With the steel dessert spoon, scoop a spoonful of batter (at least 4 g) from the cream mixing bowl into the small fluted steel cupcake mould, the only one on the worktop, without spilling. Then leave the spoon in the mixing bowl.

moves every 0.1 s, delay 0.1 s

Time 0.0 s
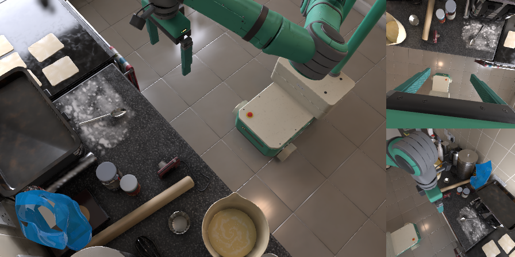C566 R486679386500600500435500576128e573645364

hold
R499501500
R498502500500500500494
R494506500500501500500
R488512500500503501490
R479520499499504501500
R471528499499505501489
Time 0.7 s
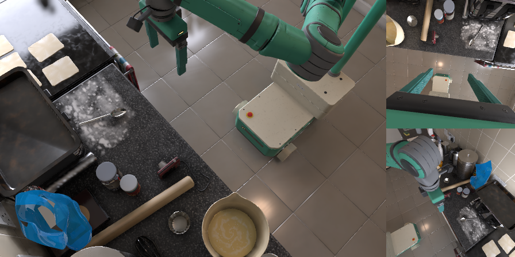C566 R482683386499600500437500578112e569648364

R465534500499506501500e475518504
R463536499499507502488e475518505
R462536499499507502500e474520506
R462537499499507502489e474522507
R461538500499507502500e474522508
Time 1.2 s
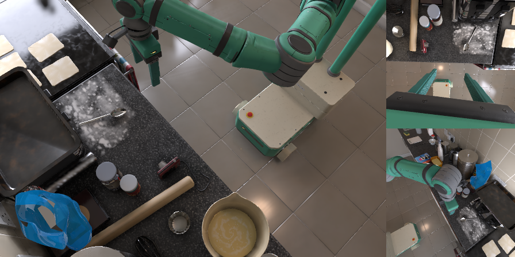C566 R465699386498600499445500584089e557657366

R462538499498507503488e474522510
R461538499498507503500e474522511
R461537499499507503489e474522513
R461538499499507502500e474522515
R462537499499507502489e474521517
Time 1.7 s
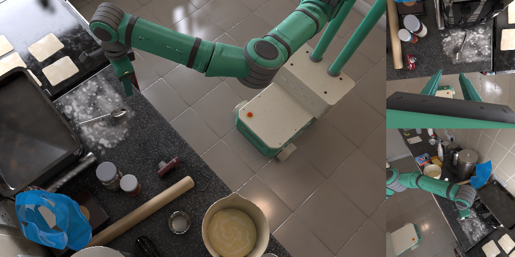C566 R443721385494600498458500591055e539671374

R462537499499507503500e474521519
R462537498499506503494e474522521
R465537499499506503500e475522523
R468537499499505502500e477521524
R474537499499503502500e480521522
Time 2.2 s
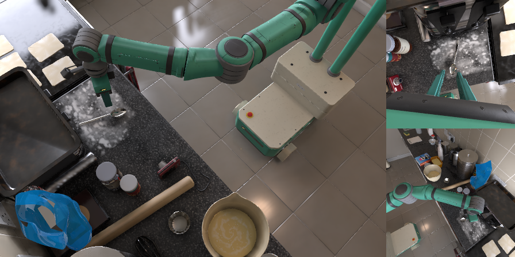C566 R425740385492600498468499595038e527680384

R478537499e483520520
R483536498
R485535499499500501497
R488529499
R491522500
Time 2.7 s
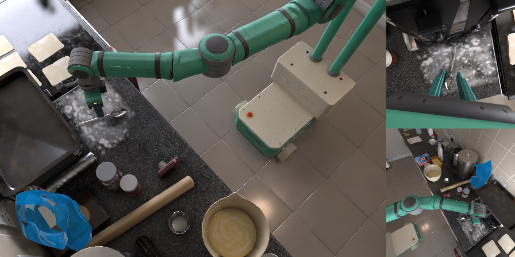C566 R414759385490599497471500596038e518691396

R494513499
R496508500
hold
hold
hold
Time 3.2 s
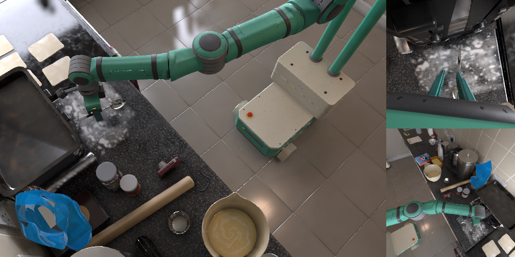C566 R412766385490599497471500596035e514695402

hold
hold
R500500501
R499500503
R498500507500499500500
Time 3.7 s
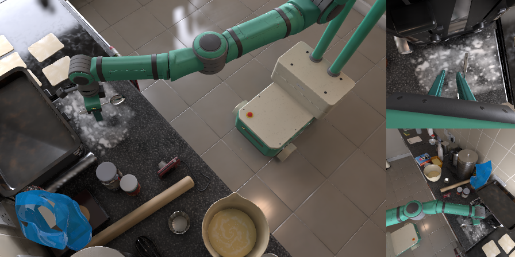C566 R411766385490599497471500596035e514695401

R498500513500498499500
R497500520500498499500
R496500523501497499500
R496500520501497499500
R497500517500498499500
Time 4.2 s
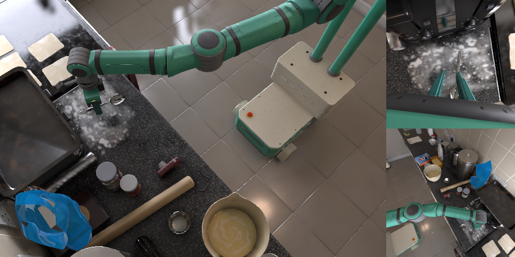C566 R410766394491600497467500594035e512695406

R498500510
R500500504500499500500
R500500502
R502499500
R501500501
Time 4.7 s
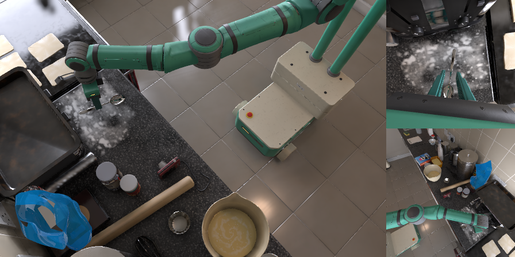C566 R409766397492600497465500594035e512695406

R499500502
R498499503
R499499503
R500501500
R501504496
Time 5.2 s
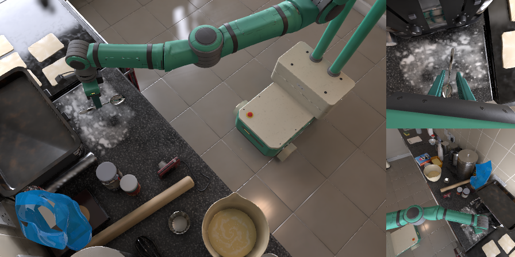C566 R409766399492600497466500594035e512695408

R500507497500499500494
R499512499500499499500
R499516501501499499500
R499516501
R499512499
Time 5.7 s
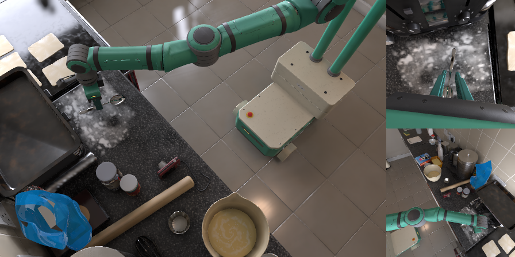C566 R409771398493600498464500593029e510698411

R499507501
R500504500500500499497
hold
hold
hold
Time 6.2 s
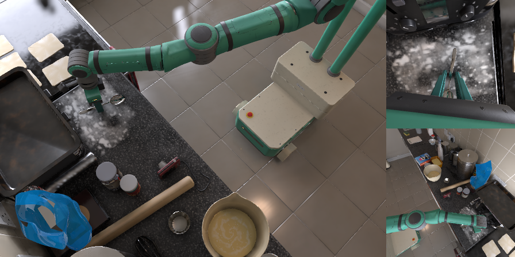C566 R409775398494600498464500593026e509700414

R500500501499500500474
hold
hold
hold
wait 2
R500499500
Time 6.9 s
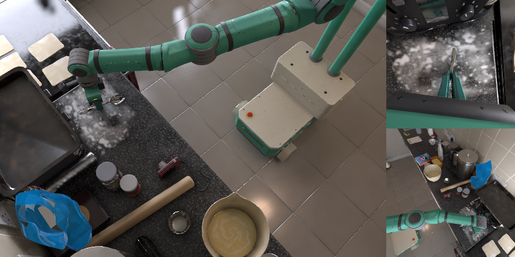C566 R409775398494600497464500593007e509700414

R500496500499500500500
R500488499497500499500
R501479499495500498500
R502468498492500497500
R504461495491500497500e498474505
R508456491491501498500
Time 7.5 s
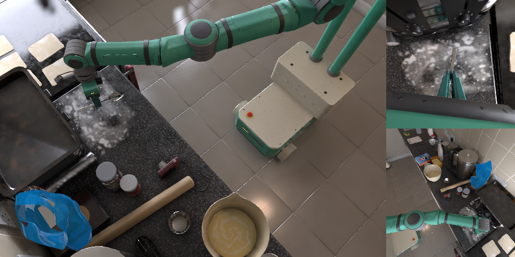C566 R409767397496599490464508593007e508695415

R513454484493502499500
R517454480497503501500
R520455477498503503500
R524458473499504503500
R525462473500504503500e533475457
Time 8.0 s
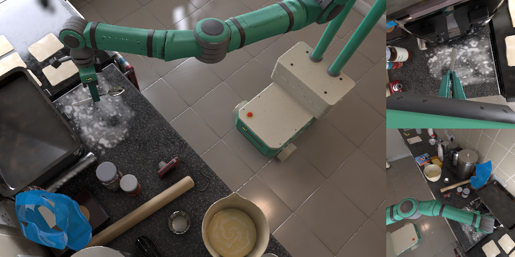C566 R417741387493597478468519593007e520678395

R527470469500505504500e537479457
R529479466500505504500e541486457
R532489463500505504500e544493457
R534493462500506504500e546496459
R535495461500506504500e548499462
